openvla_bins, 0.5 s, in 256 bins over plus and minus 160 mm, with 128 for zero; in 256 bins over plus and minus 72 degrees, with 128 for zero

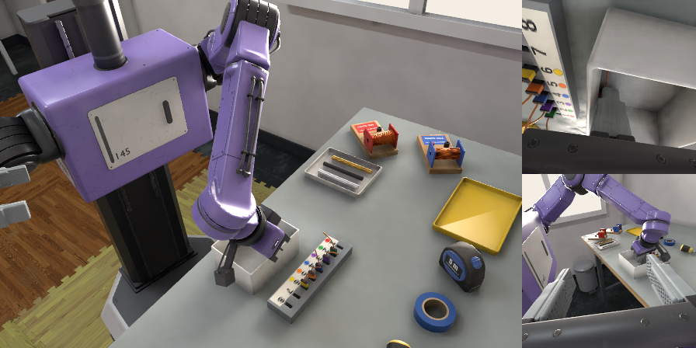R -363 27 650, 91 -22 35, 41 49 -76, 94. L 33 142 800, 42 44 79, -73 -36 58, 0. Camera 1452, -7 -76 -65

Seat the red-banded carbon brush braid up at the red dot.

128 128 128 128 128 128 255 115 122 138 128 128 128 0
